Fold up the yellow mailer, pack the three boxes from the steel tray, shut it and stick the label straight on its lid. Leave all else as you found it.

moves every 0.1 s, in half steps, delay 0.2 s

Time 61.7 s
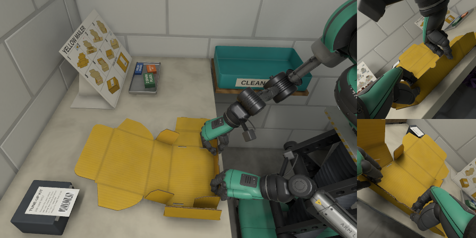C544 R533655369512599500401512505000t515531623i522543623m506543623r489543556l478542551e601635430 L534656333467594512588535468000t517450620i521437624m505442624r490457556l478458551e617613247

R498500500 Lt500474484i499520492
hold
hold
hold
Lt499474484
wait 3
Rt502531487i496488493m498488492 L502516502
Rt500511497i499496498m499496498 Lt498475484
Rt500499500i500501500m500501500
Rt500499500i500501500
Rt500499500i500502500m501502500 L502518500
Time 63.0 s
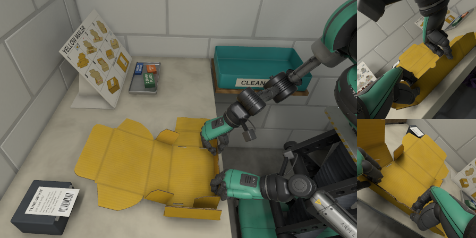C544 R533655369512599500401512505000t515530623i522544623m505543624r489543556l478542551e601635430 L535656333467593512588536468000t516450620i522437624m505442624r490457556l478458551e618613247

Rt500499500i500502500m500503500
Rt500496499i501508500m501508500r500499501l500499501
Rt500491500i501515501m500520501r500500503
Rt500489501i502520502m500521502r500500504l500498503 Lt497475485
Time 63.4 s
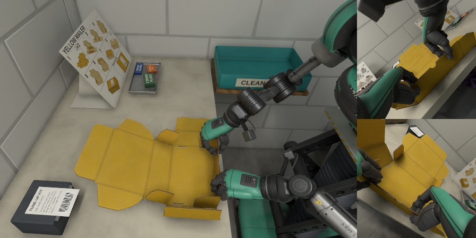C544 R533655369512599500401512505005t515527623i522547623m506547623r489543556l478542551e601635430 L535656333466593512588536468000t516450620i522437624m505442624r490457556l478458551e618613247

Rt500494501i501517502r500499503l501498506
Rt500500501m500507501r501497504l501499504
Rt500504500m500503500r501498504l501500503
Rt500505500i500502500r500498504l501500502
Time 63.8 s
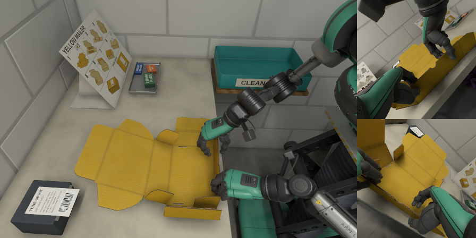C544 R533655369512599500401512505034t515518624i524566625m506567625r490542560l478540556e601635430 L535656333466593512588536468000t516450620i522437624m505442624r490457556l478458551e618613247

Rt500505500r500500502l500500502
Rt500503500r500500502
Rl500500501
Lt496475485
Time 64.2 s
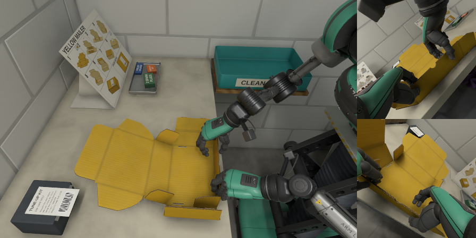C544 R533655369512599500401512505031t515523624i524569625m506569625r490540564l478540558e601635430 L535656333466593512588536468000t516450620i522438624m505442624r490457556l478458551e618613247

Rr500500501
hold
hold
R500500500500500498500
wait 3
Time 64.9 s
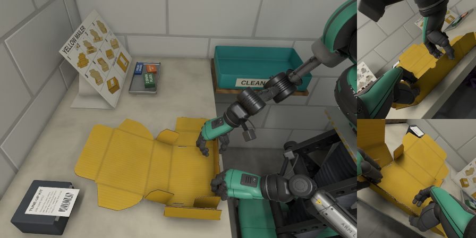C544 R533655369512599500401512505030t515524624i524569625m506569625r490540566l478540559e601635430 L535656333466593512588536468000t516450621i522438624m505442624r490457556l478458551e618613247

R498474500t500494500i500506500m500506500 Lt495476485
R499450504500498500500t500488500i500512500m500512500
R501444516497486507500
R504458530496470513500m500507500
R506474542493458518500
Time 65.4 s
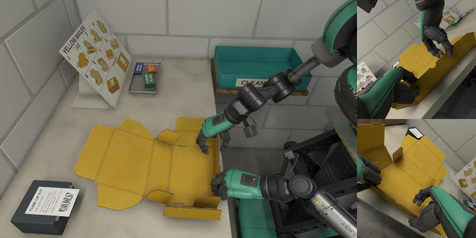C544 R533648369512599500401512504046t515517624i524577625m506577625r490540566l478540559e599634431 L535656333466593512588536468000t516450620i522438624m505442624r490457556l478458551e618613247

R507484546492454520500
R509492547492454520500
R509496547492454520500
R507504548492454520500
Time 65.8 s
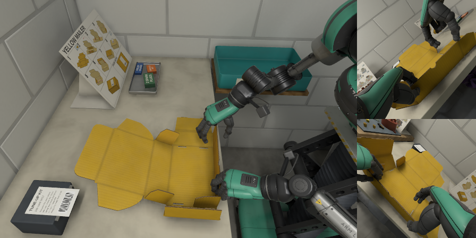C544 R534643377499600497403499476054t515512624i524581625m506582625r490540566l478540559e607633446 L535656333466593512588536468000t515451620i522438624m505442624r490457556l478458551e618613247

R507518546492456520500
R505552534495468515500
R500580520496480509500
R478566514498486502500
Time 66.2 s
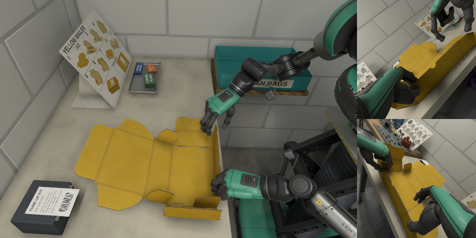C544 R536647386486599490418483446054t515512624i524581625m506582625r490540566l478540559e620627462 L535656333466593512588536468000t515451620i522438624m505442624r490457556l478458551e618613247

R454530513500484500500
R437506502500476498500
R438504486499468496500
R445500466502462498500
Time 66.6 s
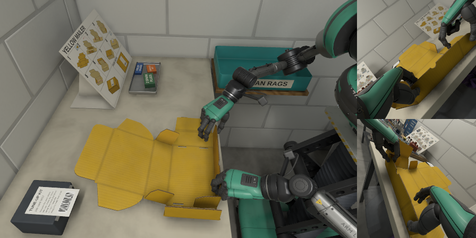C544 R529655388487598488425482436055t516511624i524581625m506582625r490540566l478540559e617626463 L535656333466593512588536468000t515450620i522437624m505442624r490457556l478458551e618613247

R454500452502460498500
R470502439502460498500
R485502434502460498500
R505502432502460498500t499503500
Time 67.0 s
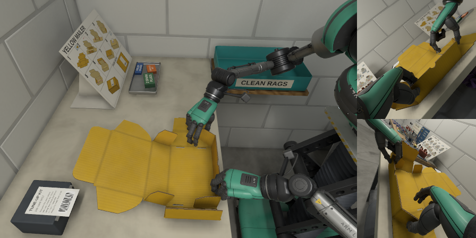C544 R521656380493599487444485418056t515510624i524581625m506582625r490540566l478540559e602624456 L535656334466593512588536468000t516450620i522437624m505442624r490457556l478458551e618613247

R520500433500458498500
R535500440500458498500
R541500451502462500500t501503500
R531502472502476500500
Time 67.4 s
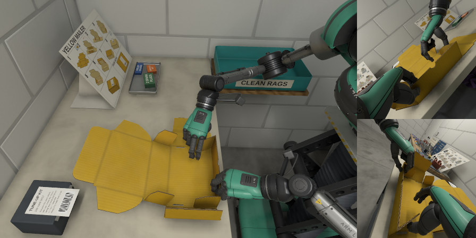C544 R523656368497599486466486407055t514511624i524581625m506582625r490540566l478540559e594624448 L535656334466593512588536468000t516451620i522437624m505442624r490457556l478458551e618613247

hold
hold
Rt502501500
hold
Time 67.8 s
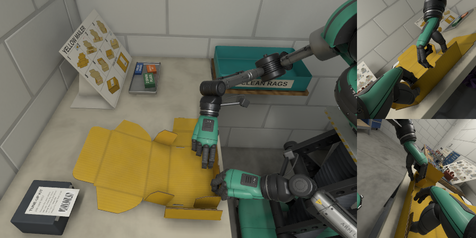C544 R528656363499599487480487403054t514513624i524581625m506582625r490540566l478540559e593624447 L535656334466593512588536468000t516451620i522437624m505442624r490457556l478458551e618613247

hold
Rt502501501
Rt502500501
R484490511500508500500t501505500i500495500m500495500
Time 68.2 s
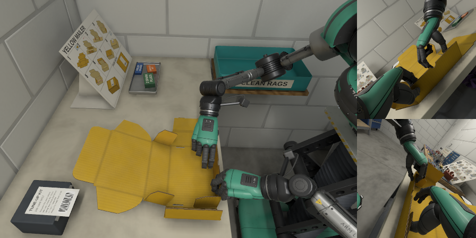C544 R528656363499599487480487403054t515513624i524581625m506582625r490540566l478540559e593624447 L535656334466593512588536468000t516451620i522437624m505442624r490457556l478458551e618613247

R457474529498524500500
R437454545498532500500t500504499i500495500m500495500
R437442551498526500500t500504500i500495500m500495500
R435442551502512498500t500504500m500495500
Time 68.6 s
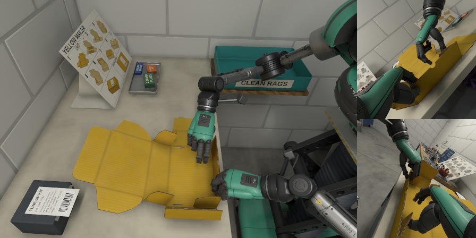C544 R520650369497599486466486407044t515517624i524576625m506576625r490540566l478540559e592622448 L535656334466593512588536468000t516451620i522437624m505442623r490457556l478458551e618613247

R424456549503496493500
R411472548504484491500t500509499i499496500m500496499r500500499
R405482547505478493500t500501500i500499500m500499500r500501500
R412506539503480493500t500507499i499496500m500497499r500500499
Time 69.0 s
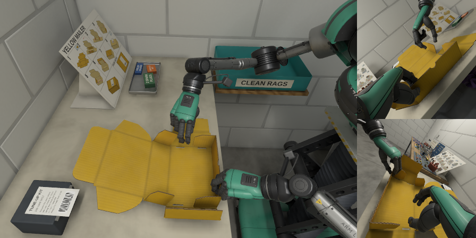C544 R507642378501599488467489406035t515522624i524572625m506572625r490540566l478540559e583615446 L535656334466593512588536468000t516451620i522437624m505442623r490457556l478458551e618613247

R426540529503486495500t499497500i500501500m500502500r500500501
R447568519502492498500
R465572511m500502501
R480554504
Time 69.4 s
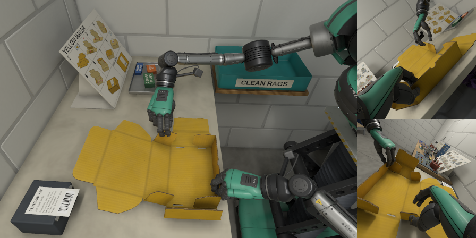C544 R493647384506599490477491403033t515523624i523571625m506572625r490540566l478540559e572605435 L535656334466593512588536468000t516451620i522437624m505442623r490457556l478458551e618613247

R492528502
hold
R498504502
hold
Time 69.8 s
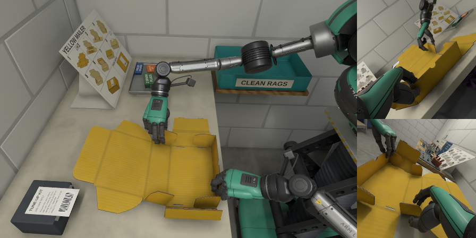C544 R490654385505599490477491403035t515522624i523572625m506572625r490540566l478540559e571604431 L535656334466593512588536468000t516451620i522437624m505442624r490457556l478458551e618613247

hold
R495494497500500502500t500502500i500498500m500497500
R493490495t500505500i500496500m500495500
R495490495500500502500i500496500m500495500
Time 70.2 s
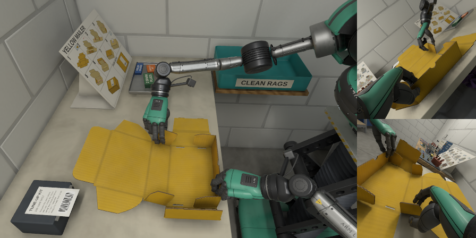C544 R490654385505599490477491403035t515522624i523572625m506572625r490540566l478540559e571604431 L535656334466593512588536468000t516451620i522437624m505442623r490457556l478458551e618613247

Ri500496500m500495500
Rt500503500i500496500m500495500
R498502498t500503500i500496500m500495500
Ri500496500m500495500
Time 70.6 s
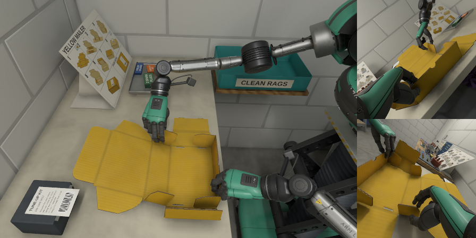C544 R490652384504599490477491403023t515527624i523566625m506564625r490540566l478540559e571604431 L535656334466593512588536468000t516451620i522437624m505442623r490457556l478458551e618613247

Rt500503500i500496500m500495500
Rt500503500i500496500m500495500 Li499521491
Rt500503500i500496500m500494500
Rt500504500i500496500m500494499
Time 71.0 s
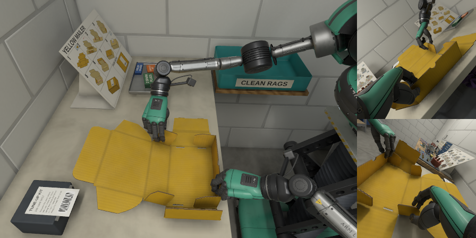C544 R490653384504599490477491403015t515530624i523562625m506559626r490540566l478540559e571604431 L535656334466593512588536468000t516451620i522437624m505442623r490457556l478458551e618613247

Ri500495500m500494499
Rt500504500i500495500m500495500 Li498520492
Rt500504500i500495500
Rt500499500i500495500m500501500
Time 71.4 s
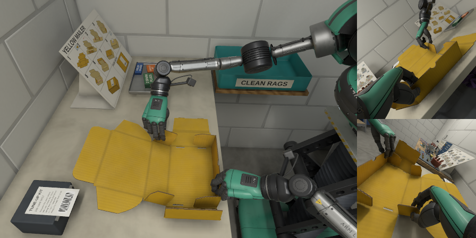C544 R490652384504599490477491403006t515534624i524556625m506552625r490540566l478540559e571604431 L535656333466593512588536469000t516451621i524438624m505443623r490457556l478458551e618613247

Rt501507498i499497499m500496498r500500499
Rt503523491i498491495m499488493r500500497l501500498
Rt505537481i496485491m498481488
Rt505538478i496484491m497478486r500500497l501500497
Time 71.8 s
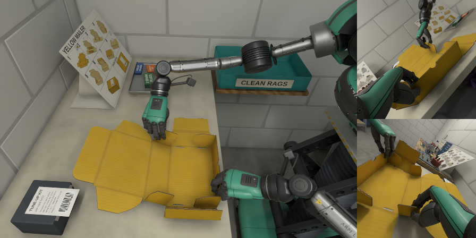C544 R490653384504599490477491403000t515537624i523550624m507552625r490540565l479540559e571604431 L535656333466593512588536469000t516451621i525438625m505443623r490457556l478458551e618613247

R498500498t505537479r500500497
Rm497477486l500500498
Rr500500497l500500498
Rr500500497l500500498
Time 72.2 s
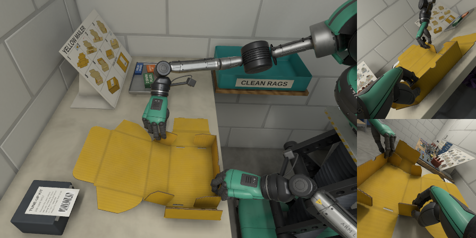C544 R490653384504599490478491403000t515539623i524549623m506552626r491540561l479540555e571604431 L535656333466593512588536469000t516451621i525438625m505443623r490457556l478458551e618613247

hold
Rt506537479m497477485r500501497l500501498
hold
hold
R506498501500500508500r499501499l500501498
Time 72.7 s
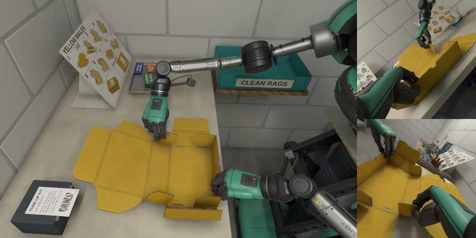C544 R490653384504599490478491403000t515539623i524549623m507552626r491540558l479540553e571604431 L535656333466593512588536469000t516451621i525438625m505443623r490457556l478458551e618613247

R516494501501500518500
R527494501501500528500
R529494501501500535500r500501499
R531498500501500538500e562542565 L500516500i496520491m500516491
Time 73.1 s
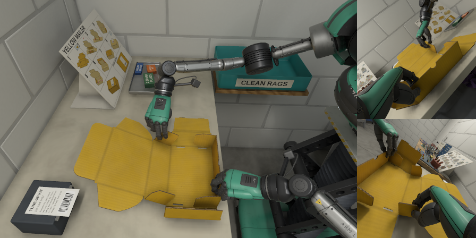C544 R492651384493599491479490403000t515539623i524549623m507551625r490541557l478541551e576610438 L535656333466593512588536469000t516451621i525438625m505443623r490457556l478458551e618613247

R530498498502500540500
R532502498502500540500
R532504496501500538500 Lm498515493
R530506498501500538500
